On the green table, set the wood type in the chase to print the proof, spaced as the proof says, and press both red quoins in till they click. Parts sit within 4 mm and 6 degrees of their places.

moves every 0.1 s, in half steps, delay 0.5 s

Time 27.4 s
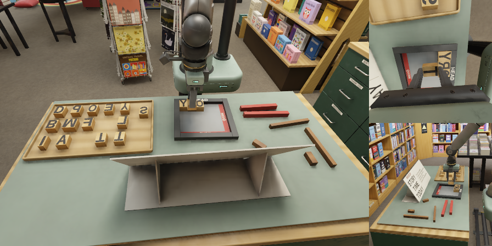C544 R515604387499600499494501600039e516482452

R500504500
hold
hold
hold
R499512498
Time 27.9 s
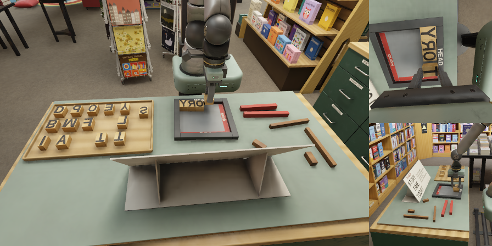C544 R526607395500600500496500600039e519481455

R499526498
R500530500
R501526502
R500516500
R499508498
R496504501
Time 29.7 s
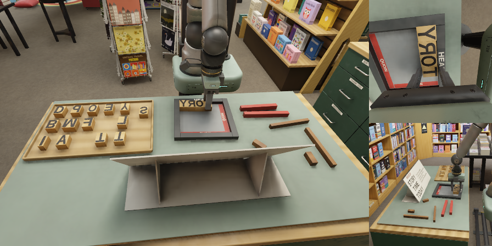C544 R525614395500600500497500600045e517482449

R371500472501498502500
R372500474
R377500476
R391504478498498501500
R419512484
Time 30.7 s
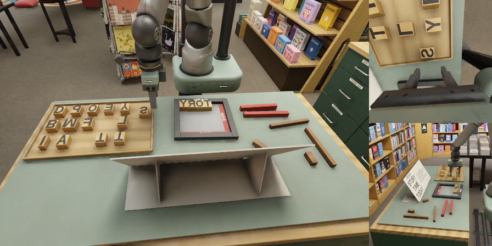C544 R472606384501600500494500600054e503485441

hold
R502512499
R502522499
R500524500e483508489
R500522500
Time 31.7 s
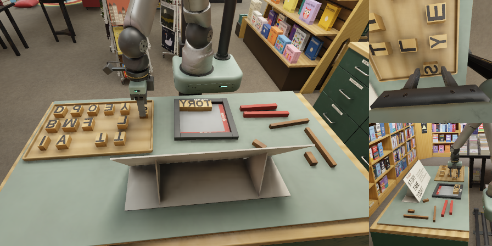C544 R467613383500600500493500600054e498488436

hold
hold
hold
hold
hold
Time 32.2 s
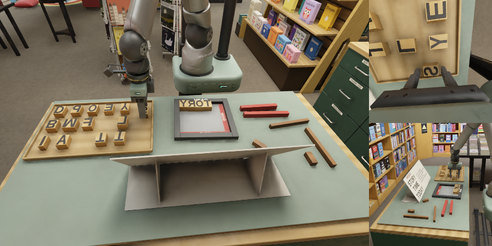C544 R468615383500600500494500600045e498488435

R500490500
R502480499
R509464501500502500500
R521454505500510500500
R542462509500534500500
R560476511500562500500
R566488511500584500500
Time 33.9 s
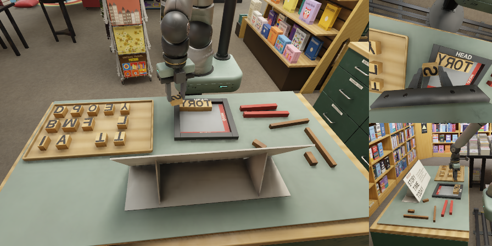C544 R500604389500600500598500519039e515482452

R569500512500604500500
R566502511499596498500
R557506510499586498500
R541514508500564500500
R523518504500540500500
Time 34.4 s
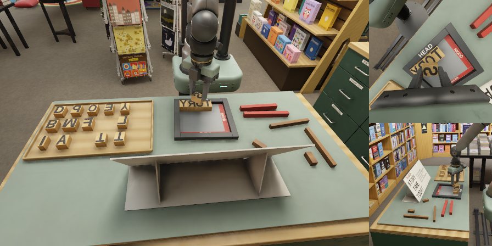C544 R519604392499600500569500427039e518481456

R509514501499520498500
hold
R500500500
hold
hold
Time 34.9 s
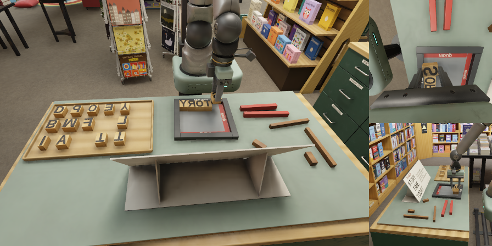C544 R533607395499600500506500400039e520482455

R500514500
R500526500
R500530500
R501526502
R500518500
R500508500
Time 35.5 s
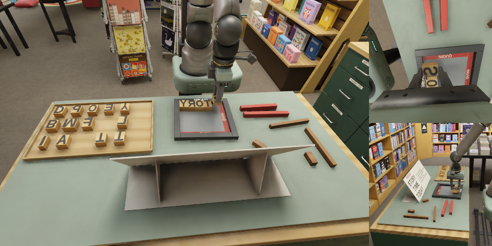C544 R533608395500600500504500400039e520482453

R496504501
R495502504500500500510
R495502504500500500506
R498500501
hold
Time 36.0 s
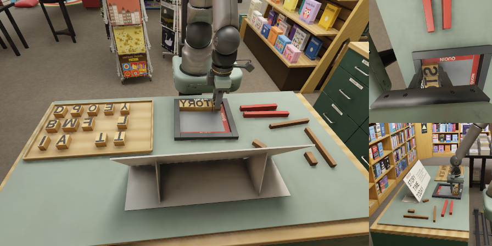C544 R533614395500600500504500400039e520483447

hold
hold
R500484500
R507468497500500500481
R540460487500498500500
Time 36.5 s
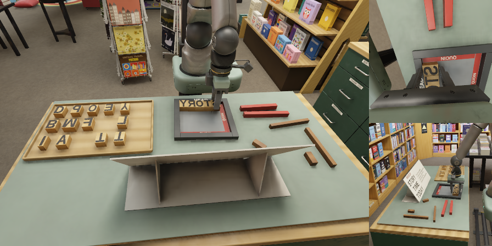C544 R532615395500600500504500400045e520483447

R574462476500494500500
R599476468500490500500
R612492463500490500500
R618500461502490499500
R618500461500490500500
R616500462500490500500
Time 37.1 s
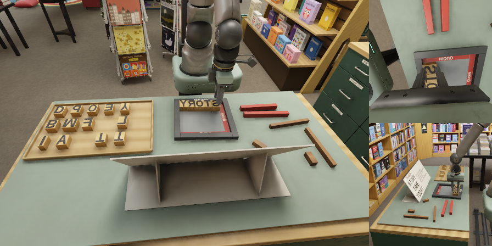C544 R538608393500600500505500400026e521482452

R616502462499490498500e539530434
R610504464499490498500
R597508469499492498500
R571518477499494498500
R540526487500496500500
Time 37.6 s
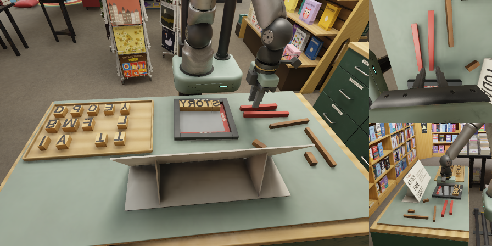C544 R570605383499600500515500401026e531487435

R517520494
R506508498
hold
hold
R500502500
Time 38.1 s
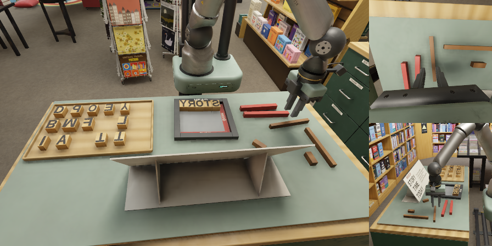C544 R595609375500600500522500403026e542496421

hold
hold
hold
R497516499
R497530497
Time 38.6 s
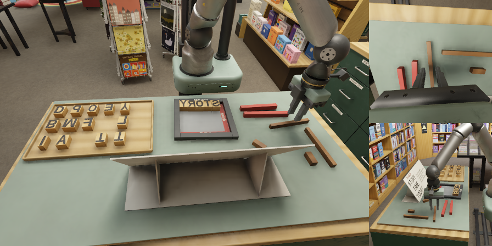C544 R597610374500600500522500403026e542496420

R499532498
R500526500
R500518500
R499510498
hold
hold
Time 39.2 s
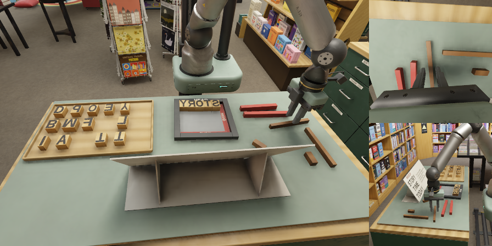C544 R596615374500600500523500403026e544498418

R500500500500502500474
hold
hold
hold
hold
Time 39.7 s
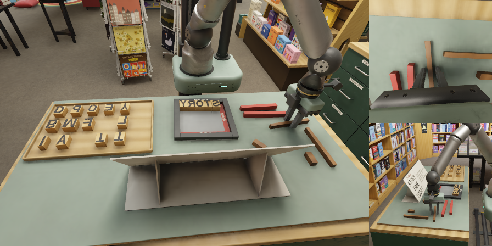C544 R596618374500600500523500403026e544499417

hold
R500484500
R496466501
R470452505
R436448507500502500500
R406462512500504500500
R388484515500506500500
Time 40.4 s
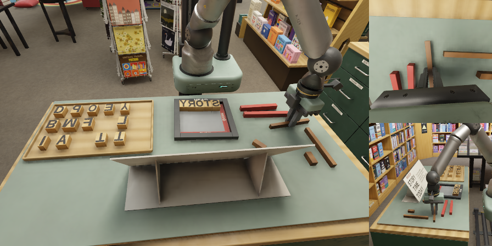C544 R596618374500600500522500402011e544499418

R382496517500508500500
R382500517500510500500
R380500516501510502500
R380500516501508502500
R382500517501508502500
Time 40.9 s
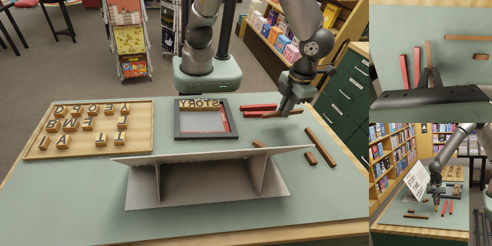C544 R580607376500600500520500402011e532489429

R382500517501510502500
R388500515500508500500
R400502513500508500500
R426510509
R453516505501502502500
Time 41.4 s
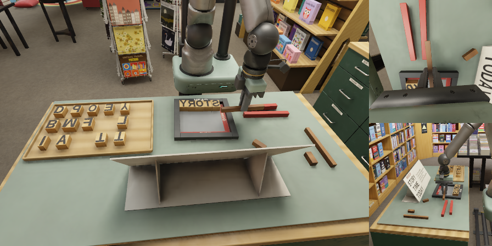C544 R547607381500600500511500401011e522484442

R475514503501502502500
hold
R500502500
hold
hold
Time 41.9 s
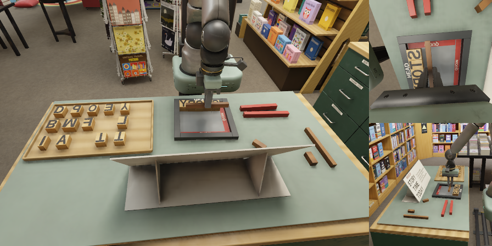C544 R521608384500600500504500400011e517483445

hold
R502514499
R503528501
R500530500
R500524500e489506476
R500518500
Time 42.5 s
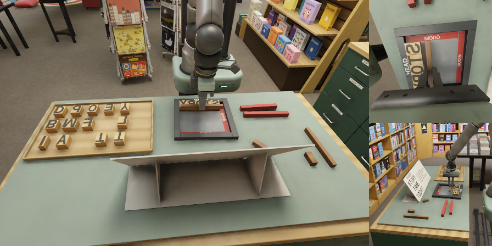C544 R519610385500600500504500400011e517483445

R498512501
R498506501
R496502500500500500510
R496500500500500500505
hold
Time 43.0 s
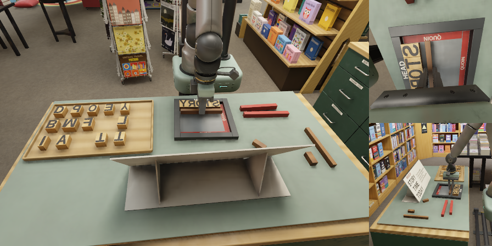C544 R519616385500600500504500400011e515485438

hold
hold
hold
R500488500
R499476496
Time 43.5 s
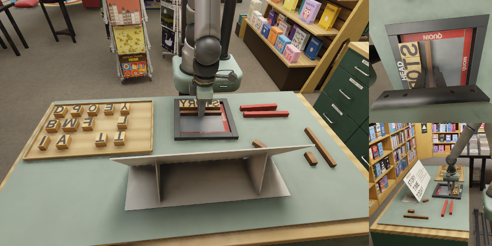C544 R518617385500600500504500400016e515485438

R501478485
R502490471
R501500470
R501508474
R501518485
R501524497
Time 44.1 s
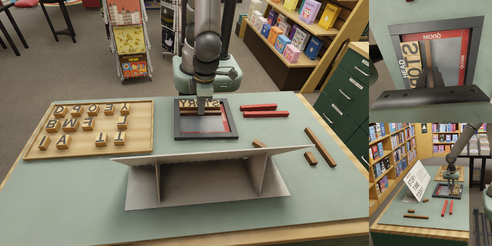C544 R518614383500600500504500400016e515485440

R499518509
R499508515
R498502518
R500500517
R501500513
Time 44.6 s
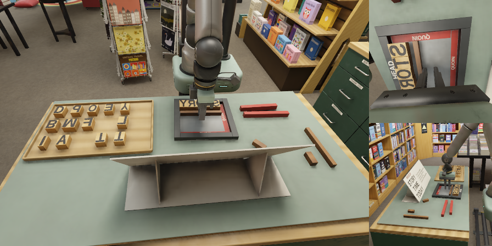C544 R518617378500600500504500400016e514487433

R501500508
hold
hold
R500500496
R500500489
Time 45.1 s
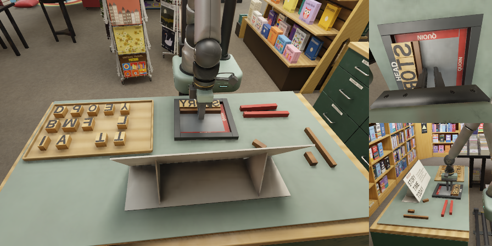C544 R518618382500600500504500400016e515486435

hold
hold
hold
R500482500
R504464499
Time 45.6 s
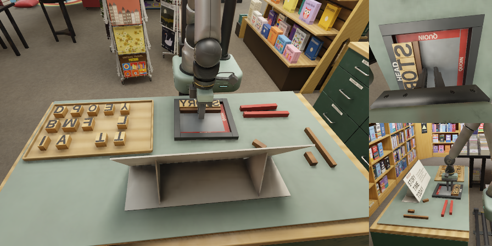C544 R518618381500600500504500400016e515486435

R529448497
R562444493500498500538
R594460487
R615486481500496500500
R623498470
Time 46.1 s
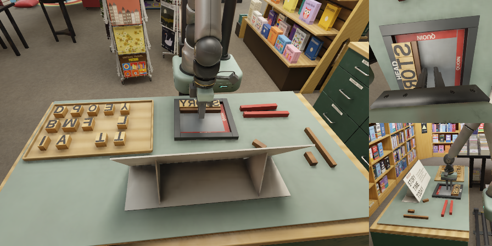C544 R519614381500600500504500400016e515485438

R622500460499496498500
R617502448499496498500
R614502439500496500500
R606500431500496500500
R602500424499496498500e538546425
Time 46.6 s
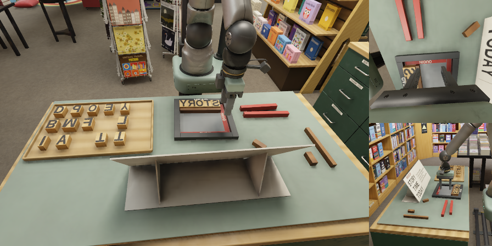C544 R545605376499600500506500400054e522485438

R598500420499496498500
R594502417500494500500
R589504419
R576510426499496498500
R556518444
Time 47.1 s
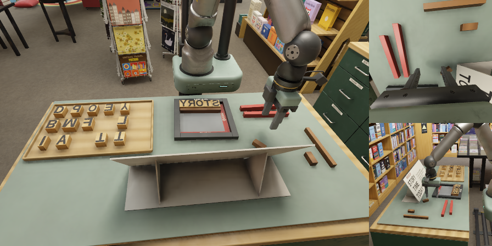C544 R576605359500600500510500400054e533495419

R534526466
R515518483
R504508494
hold
hold
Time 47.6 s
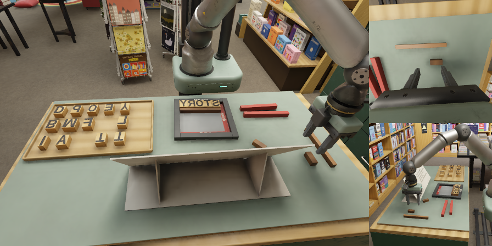C544 R598608339500600501514501401054e546512402

hold
R494504502500506500500
R493512503500510500500
R494518502
R497522499500502500500
R499524498
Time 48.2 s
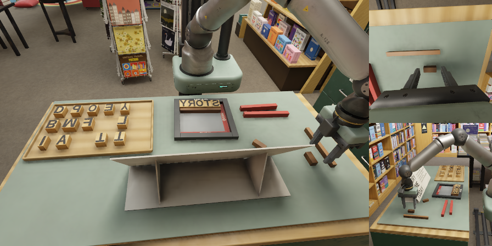C544 R600610336500600500514500401054e548515400

R500524500
R501516502
R500510500
hold
hold
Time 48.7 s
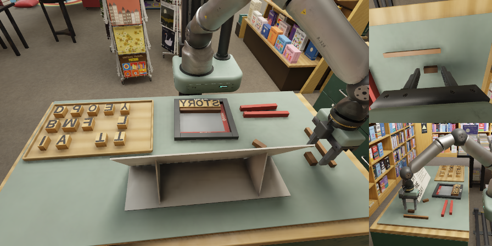C544 R599615337500600500509500400054e548516399

R500500500500500500476
hold
hold
hold
hold
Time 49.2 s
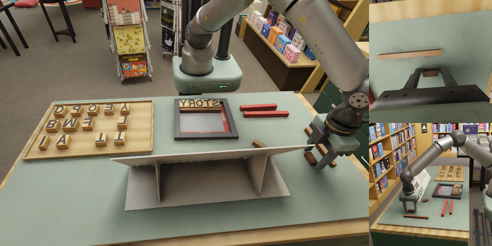C544 R599618337500600500509500400054e549517399

hold
R500482500
R497460503
R483430513e475462525
R463410527e460442541
R434414547e446426561
R411432564
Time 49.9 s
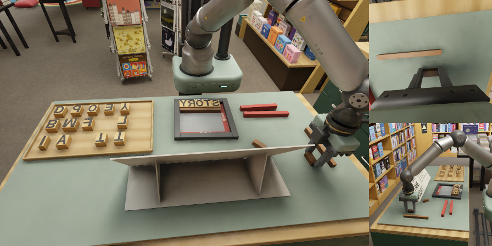C544 R599617337500600500509500400039e549516399

R396452570
R389466573
R386478572501502502500
R381486569
R376492563503502501500
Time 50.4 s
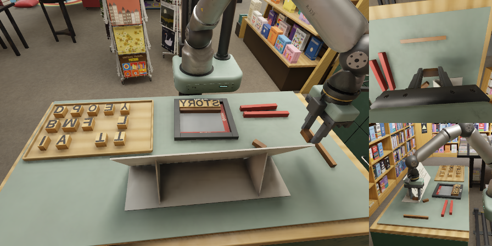C544 R585596346501600500509499400039e537499413

R373498555502504499500
R370502548
R368506540501502502500
R368518531501502502500
R374532523501502502500
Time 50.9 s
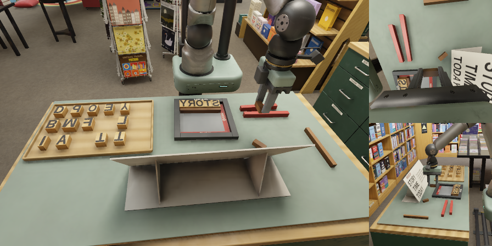C544 R553590366500600500508500400039e523485438

R389552517501502502500
R412568510501502502500
R446566506500502500500
R475554503
R494532500
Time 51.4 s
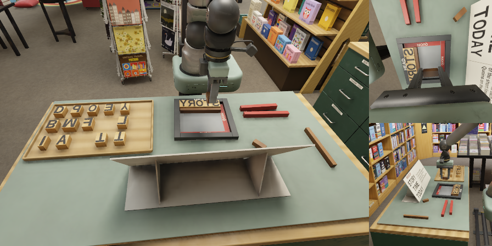C544 R517594376501600500505500400039e517482449

R499514498
hold
hold
hold
R500512500
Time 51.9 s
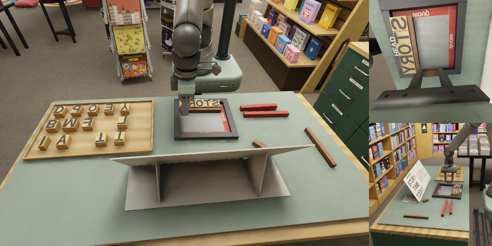C544 R504609378501600500504500400039e513485439

R500526500
R500530500
R501526502
R500518500
R499510498
R497504499
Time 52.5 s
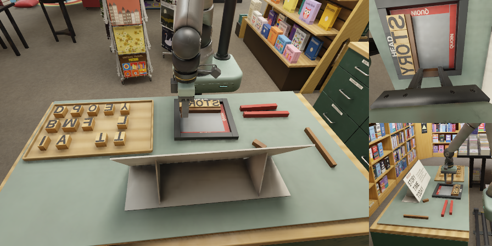C544 R504612378500600500504500400039e512486437

R494502500500500500510
R496500500500500500505
hold
hold
hold
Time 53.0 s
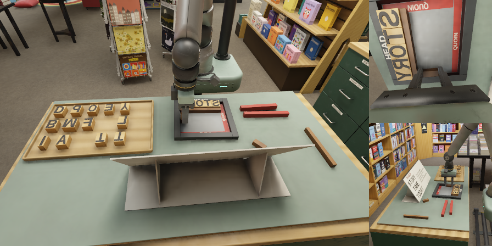C544 R504617378500600500504500400039e511487433

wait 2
R500484500
R494466502
R465452505
R435448508500500500510
R404464511500498500500
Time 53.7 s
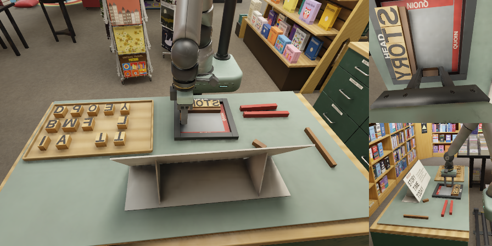C544 R503617378500600500504500400044e511487433

R384486515501496502500
R375500516501496502500
R375500516500496500500e453510488
R375500516500496500500
R375500516
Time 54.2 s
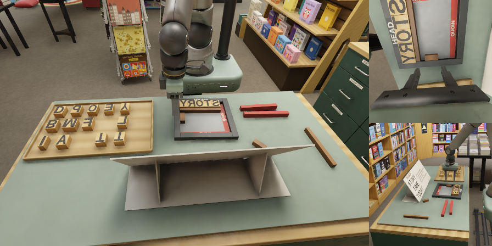C544 R490606379500600500505500400054e510484442

R384500515501496502500
R396502514
R423510510500498500500
R449518507
R475514501
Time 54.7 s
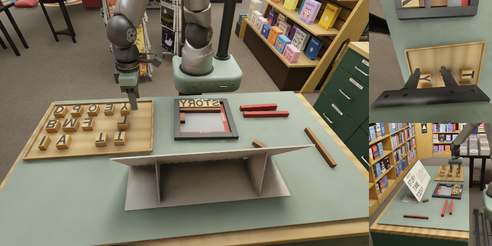C544 R455605384500600500509500400054e497488438

R494506500
R500502500
hold
hold
hold
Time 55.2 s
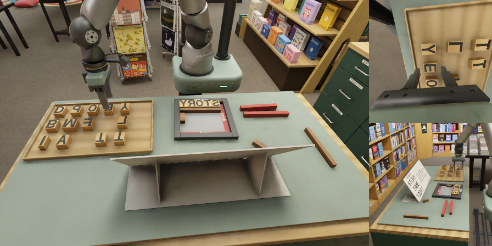C544 R436608386501600500511500401054e487492434

R502512499500502500500
R502524499500504500500
R502526499500504500500
R500520500
R501514502
R500508500
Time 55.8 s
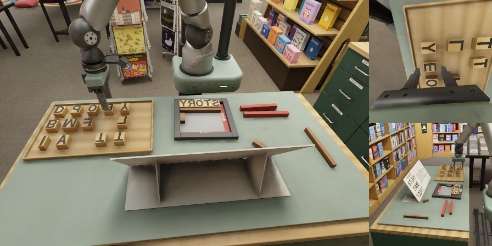C544 R436609386500600500510500400054e487493433

hold
hold
R500500500500500500476
hold
hold
